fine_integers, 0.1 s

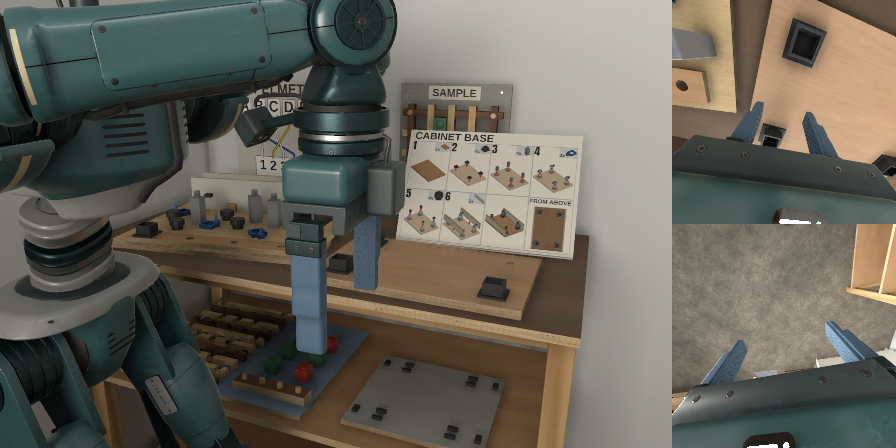R 502 -264 273, 0 0 -100, 0 100 0, 110. L 248 523 103, 0 0 -100, 100 1 0, 56. Base. Camera 650 -658 462, -35 89 -29, 93 36 0
50203,-26434,27280,-5,-31411,-11,11000,24773,52326,10306,22064,22336,-3,5582,0,0,0

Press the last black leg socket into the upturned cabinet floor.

50193,-26447,27276,-10,-31409,1,11000,18184,52848,10106,21868,22528,-3,5582,-3,-3,0
